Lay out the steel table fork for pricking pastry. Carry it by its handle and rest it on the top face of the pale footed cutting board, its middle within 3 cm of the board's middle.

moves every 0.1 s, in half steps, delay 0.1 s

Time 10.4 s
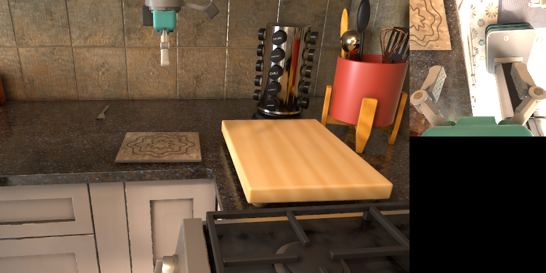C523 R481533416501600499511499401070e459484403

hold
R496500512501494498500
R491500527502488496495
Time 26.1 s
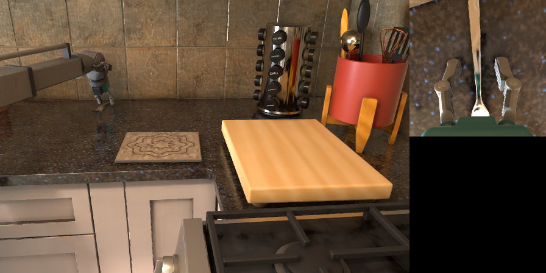C523 R405598563505589546599500489032e395555517

hold
hold
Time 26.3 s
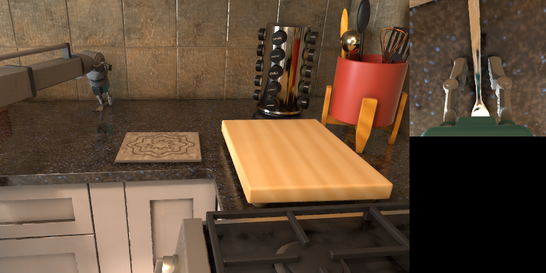C523 R405598563505589546599500489015e395555517

hold
hold
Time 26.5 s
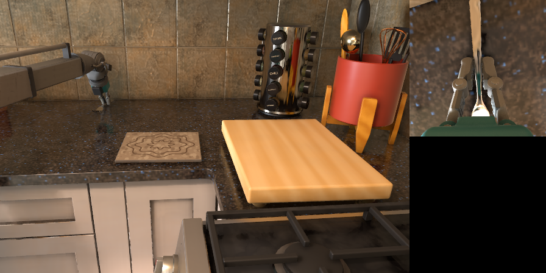C523 R405598563505589546599500489008e395555517

hold
hold
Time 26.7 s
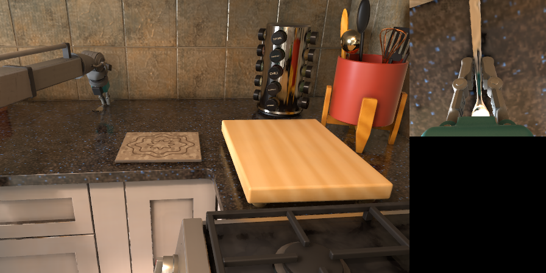C523 R405598563505589546599500489008e395555517

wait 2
R500498500
R500490500e501490498
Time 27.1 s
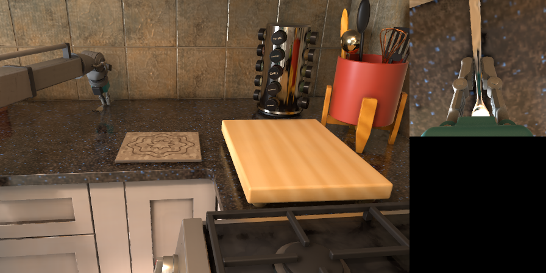C523 R405598563505589546599500489008e395555517

R501474498e501476498
R501458498e500462496
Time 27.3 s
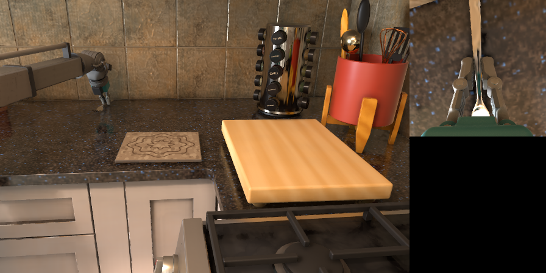C523 R405597563505589546599500489008e395552517

R500446500e500456496
R498442499e499456493
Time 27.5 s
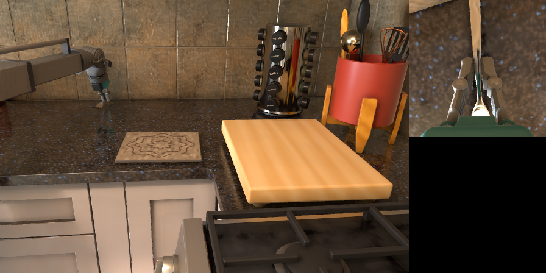C523 R405592563505589546599500489008e395547517

R498444499e498456495
R500444500e499456497
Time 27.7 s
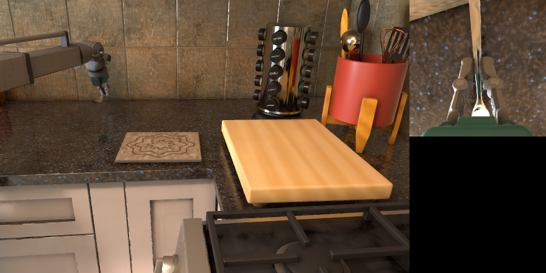C523 R405587563505588547599500489008e394542516

R500446500e501456498
R500446500e501456498
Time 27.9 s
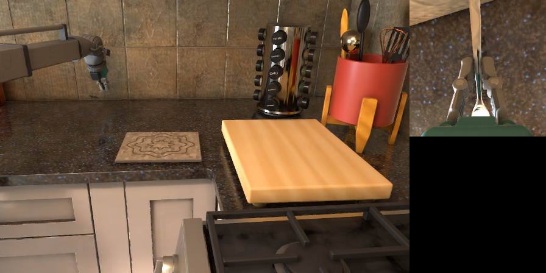C523 R405582563505588547599500489008e394537516

R500454500e501456503
R500468500e502466505
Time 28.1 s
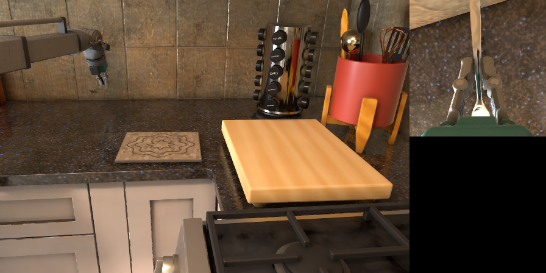C523 R405575563505588547599500489008e395532516

R500486500
R500498500
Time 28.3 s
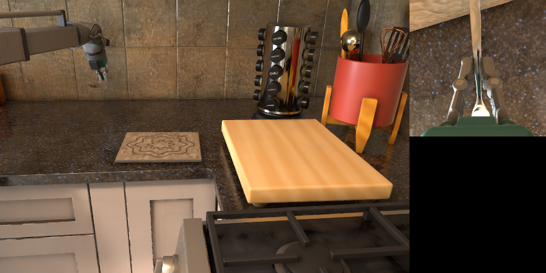C523 R405574563505589546599500489008e395530517

hold
hold
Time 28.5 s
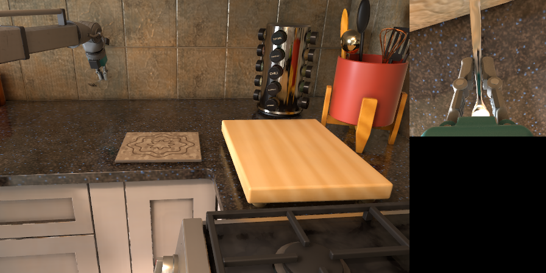C523 R405574563505589546599500489008e395531517

R526498493500502500500
R554498487500506500500
